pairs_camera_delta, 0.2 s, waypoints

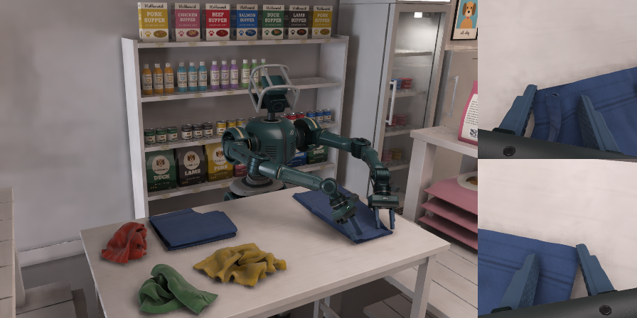R 449 287 1618, 48 87 -9, -61 26 -75, 45. L 578 265 1682, -3 95 -32, -100 -5 -5, 48. Base. Camera 1723, 1 -95 -33

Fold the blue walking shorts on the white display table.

R: position x=+1 y=+4 z=+0 rotation rx=-0.1 ry=+0.0 rz=+0.0 | L: position x=+1 y=+2 z=+0 rotation rx=-0.1 ry=-0.1 rz=+0.0 | base forward=+0 left=+0 turn_left=+0.0
